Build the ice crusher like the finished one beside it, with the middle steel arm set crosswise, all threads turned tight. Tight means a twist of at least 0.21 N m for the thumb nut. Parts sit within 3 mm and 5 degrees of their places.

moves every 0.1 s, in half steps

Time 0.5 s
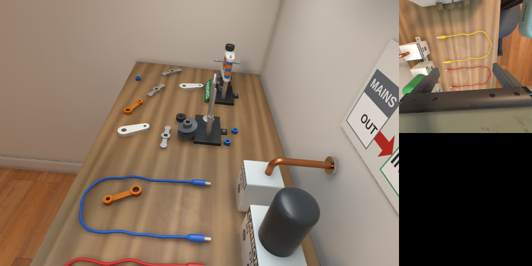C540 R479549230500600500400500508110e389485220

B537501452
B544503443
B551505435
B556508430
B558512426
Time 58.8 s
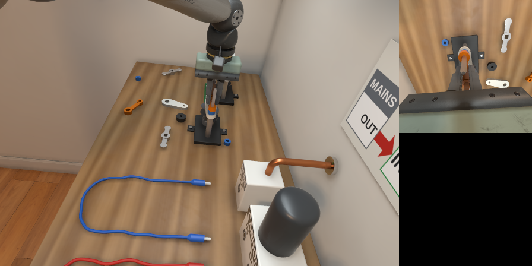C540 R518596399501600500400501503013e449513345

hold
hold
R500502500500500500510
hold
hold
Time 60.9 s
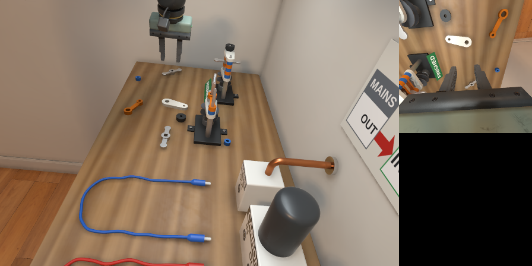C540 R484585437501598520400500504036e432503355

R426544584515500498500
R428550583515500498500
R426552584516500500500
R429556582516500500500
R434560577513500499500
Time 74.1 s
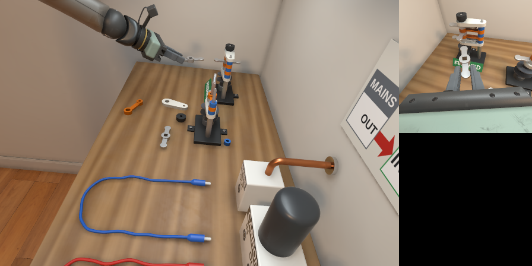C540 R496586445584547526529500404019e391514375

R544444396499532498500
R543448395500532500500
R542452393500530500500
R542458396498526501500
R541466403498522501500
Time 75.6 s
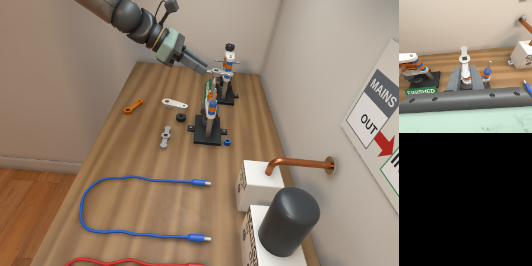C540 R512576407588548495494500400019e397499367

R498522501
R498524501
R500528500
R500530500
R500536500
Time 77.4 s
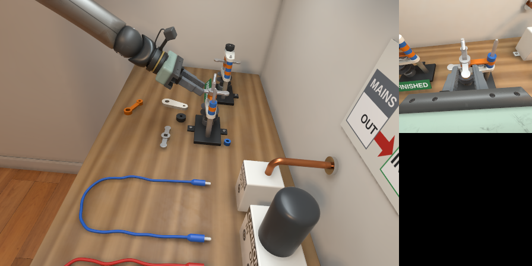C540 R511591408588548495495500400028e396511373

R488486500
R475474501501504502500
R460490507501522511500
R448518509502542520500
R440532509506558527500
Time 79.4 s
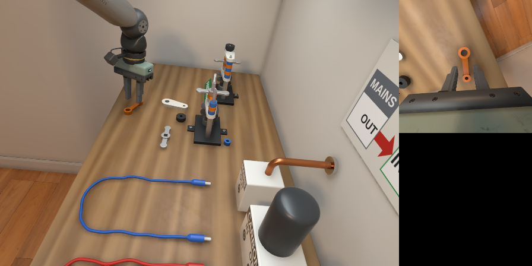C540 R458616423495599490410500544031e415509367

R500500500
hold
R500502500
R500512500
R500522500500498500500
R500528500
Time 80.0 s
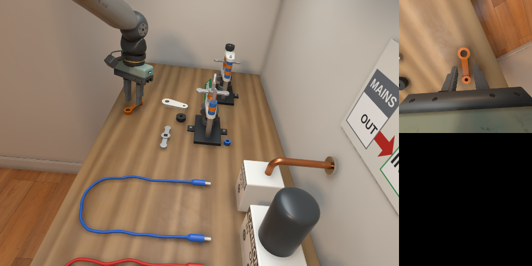C540 R458618423495599490410500544031e416511367

R502526499
R502518499
R500508500
hold
R500502500
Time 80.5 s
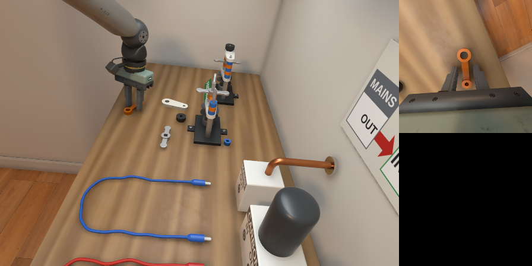C540 R458622423495599490410500543031e416513368

R500502500500500500469
R500500500
hold
hold
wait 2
R506476499500512500500
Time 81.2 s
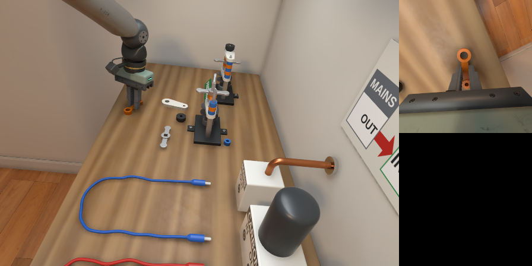C540 R458622423495599490410500543013e416513368

R515452494500526500500
R531436487500544500500
R546436480500562500500
R552440477500570500500
R550446478498572501500
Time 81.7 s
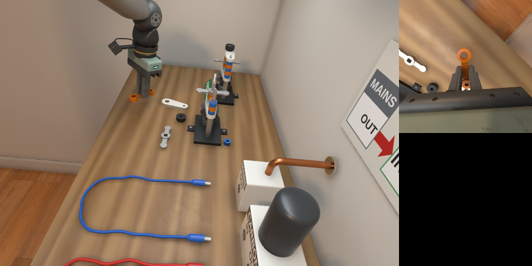C540 R467607419492599494439500579013e419506364

R549450481500572500500
R549456481500572500500
R547458482499572498500
R547460482499572498500
R547462482500572500500
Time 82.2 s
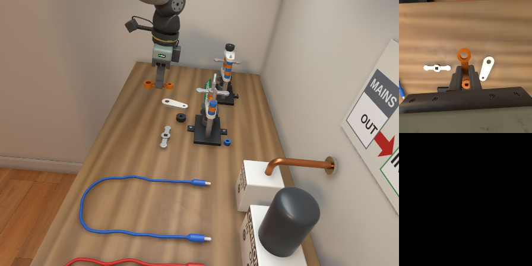C540 R481594414490599500504501600013e423502360

R549462481500572500500
R551464480500572500500e510498494
R549464481500572500500
R551464480500572500500
R554464478500574500500
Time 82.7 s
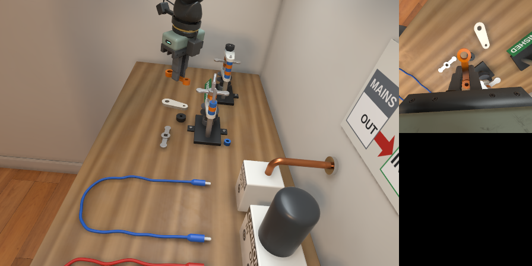C540 R495584409492599507567500574013e427501357

R559462478500574500500
R562464476499572498500
R567464473499570498500
R569468472500568500500
R560486475500554500500
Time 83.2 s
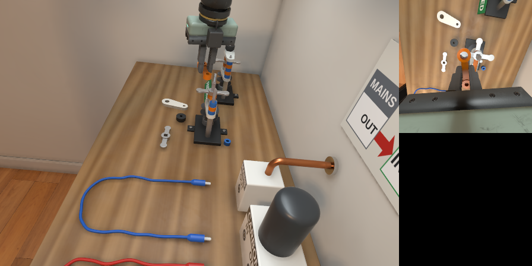C540 R513574402498600510599500514013e435504353

R543504482500538500500
R523506492500520500500
hold
R500500500
hold
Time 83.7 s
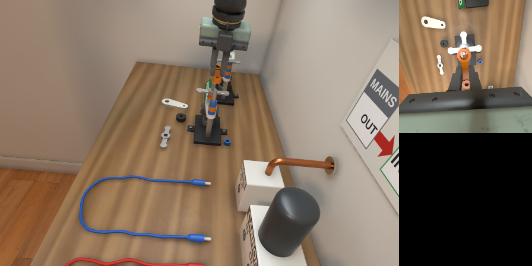C540 R519575399500600510600501496013e439507352

hold
R500506500502500499500
R497514499
R497516499501498497500
R500518500
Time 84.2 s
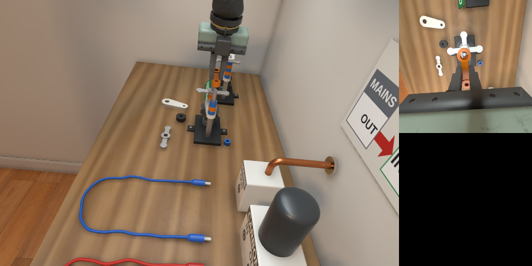C540 R518577399501599511600499497013e438507353

R500520500500500500500
R500524500
R502524499
R500526500
R500530500
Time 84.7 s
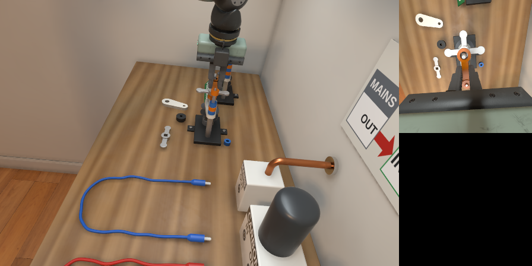C540 R518584399501599511600500497013e438509353

R500534500
R500530500
R500520500
R499510498
Re496504505
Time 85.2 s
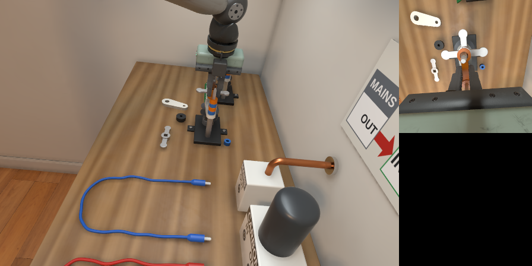C540 R518590399501599511600499497013e438511354

hold
hold
R500502500500500500510
hold
hold
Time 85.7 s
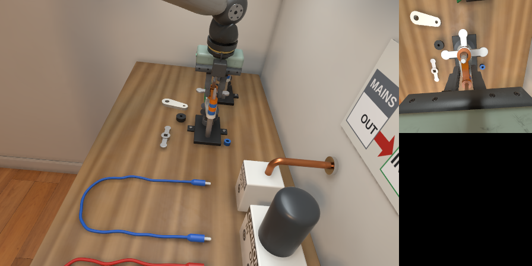C540 R518590399501599511600499497023e438512355

hold
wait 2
R501470497
R501442495500496500500
R507422489499476498500
R514424480496454498500
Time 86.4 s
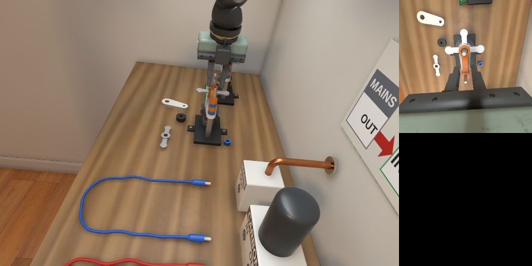C540 R519579398501599511600499505023e438508352

R524452470495434496500
R530490464494422494500
R529522470494416494500
R524538477494416494508
R520546482494416494500
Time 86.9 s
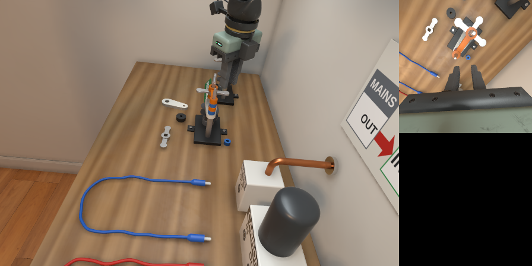C540 R526577390500600505571496570031e445509347

R517548486494416494500
R516552488494416494500e508526502
R516556491493416492500
R516568491494420494500
R517578493495432496500
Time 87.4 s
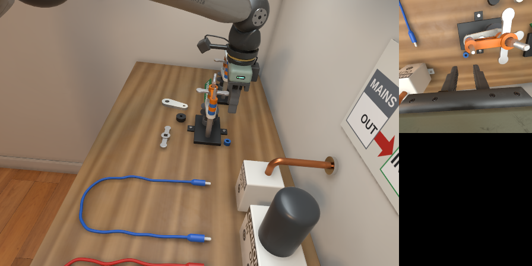C540 R530593387504600501500499600031e449517347

R517590497498460497500
R514594501499486498500
R509580504
R506556503
R502526503
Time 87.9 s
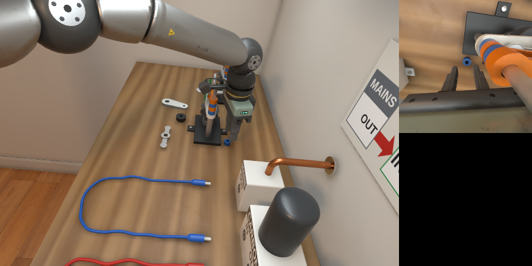C540 R534615387505600500482501598031e454532346

R501508502
hold
hold
R500512500
R498522501502500499500
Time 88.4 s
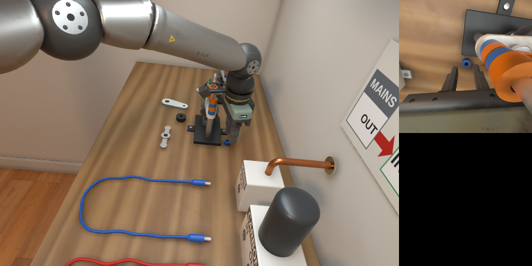C540 R534618387505600500482500598031e454533346

R500528500
R501524502
R500518500
R500508500
R500504500
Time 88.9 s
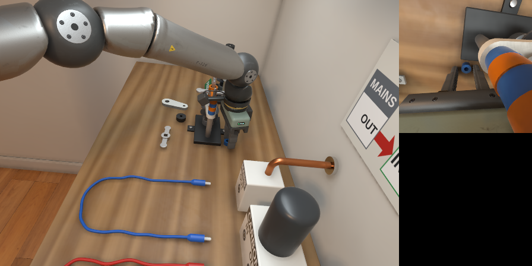C540 R534622387505600501482500598031e455536346

R500502500
hold
R500498500500500500469
R500500500
hold
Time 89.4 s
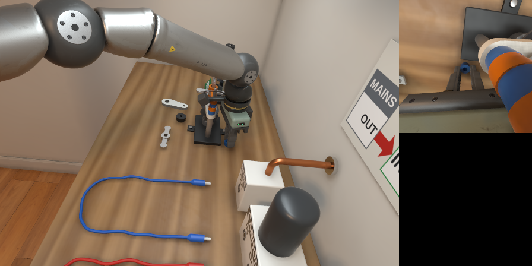C540 R534622387505600501482500598018e455536346

hold
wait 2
R500476500
R498450501500498500500
R497422502500490500500
R495406503500478500500
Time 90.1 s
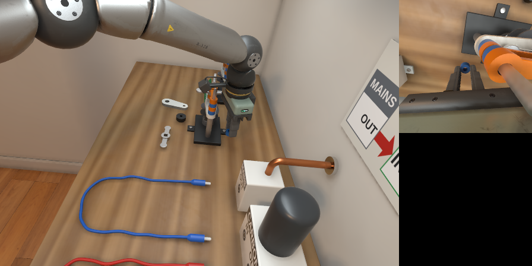C540 R534612388505600501479500598018e453529346

R493394504500460500500
R487392505498444501500
R480394509498434501500
R470400512498432501500e476440495
R459416517500442500500e469438502
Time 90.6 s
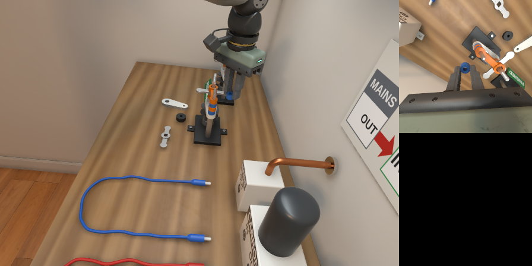C540 R528581390504600503428500570018e449510344

R453440518500454500500e464440502
R455474514498468501500e468458504
R466502508498480501500e476474507
R480510505e487488505
hold
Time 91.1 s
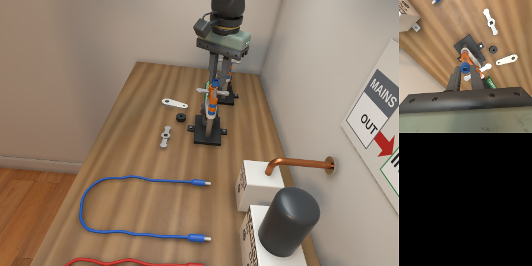C540 R519577393503600503415500553018e441500345

hold
hold
R501508502503498501500
R503514501
R502518499
R500520500
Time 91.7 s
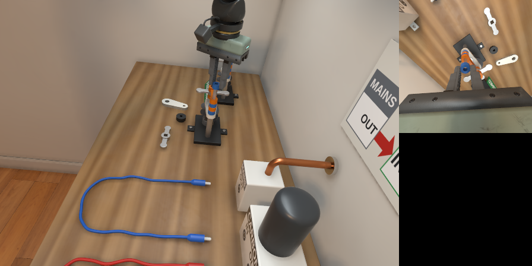C540 R519579393502600505415499552018e442501345

R500526500
R500532500
R500528500
R500522500
R500512500
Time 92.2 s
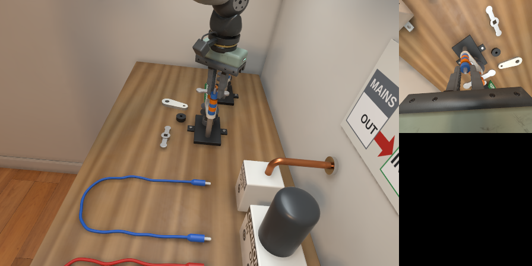C540 R519586393502600505415500552018e442503346

hold
hold
R500502500500500500511
hold
hold
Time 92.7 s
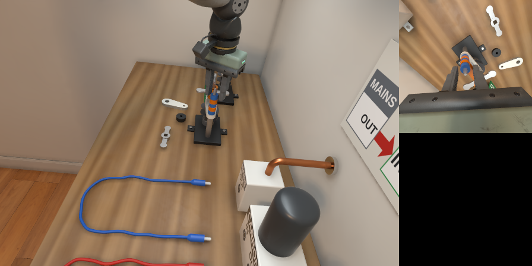C540 R519587393502600505415500552029e442503346

hold
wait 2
R500472500
R499444498
R492420498
R481420499
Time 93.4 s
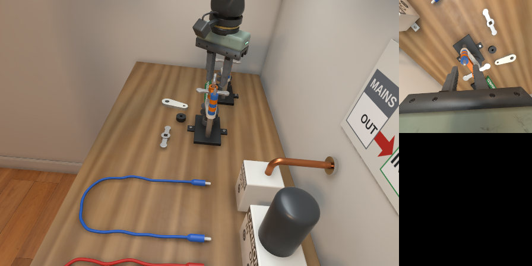C540 R518574393503600505415500552029e441499344

R456478495
R432550493500498500513
R427588493500492500500
R433596492502484499500e470486512
R438598492502470499500
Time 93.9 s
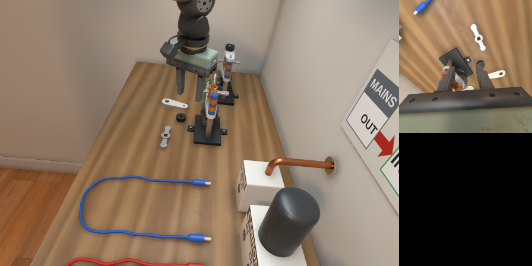C540 R501590390503600506410500544042e431489345

R441600494503458498500
R447598496503456498500
R453592495504458500500
R464574498503468501500
R478550499502482499500
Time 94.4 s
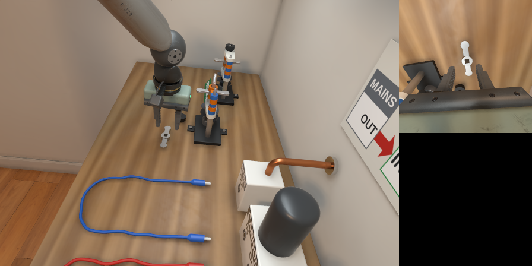C540 R488614389501600510400500509042e434492346

R490526499502492499500
R499508498
hold
R498500501
hold
hold
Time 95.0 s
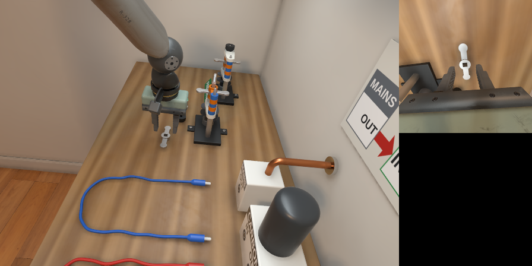C540 R487616389501599510400500507042e435494346

R500510500
R502522499500498500500
R502528499
R500526500
R500516500
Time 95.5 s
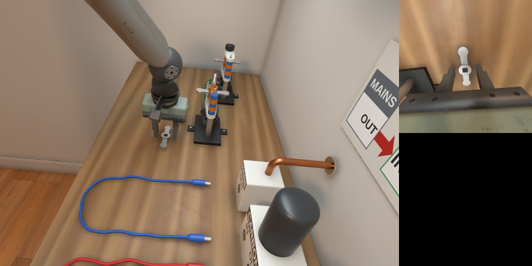C540 R487622389501599510400500507042e437497347

R502508499
hold
R500502500
R500500500500500500460
R500500500500500500460
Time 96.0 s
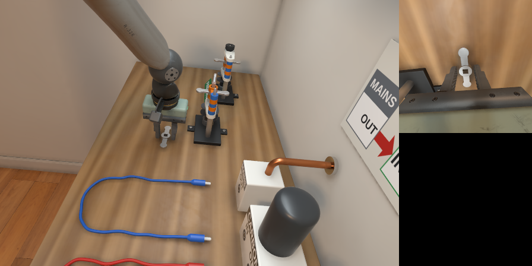C540 R487622389501599510400500507025e437498347

R500500500500500500466
hold
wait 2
R500472500
R501440502
R514410508
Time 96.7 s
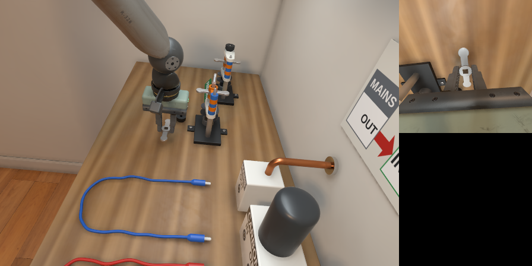C540 R488616389501599510400500507024e435494345

R527394515e477462488
R542390525500498500500
R554394534
R568400539498498501500
R574408541
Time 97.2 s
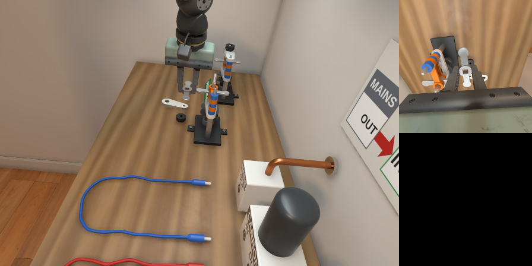C540 R502584398500600509400500505024e434490343

R575422542500498500500
R575436542502498499500
R563466538
R545496527
R525508516
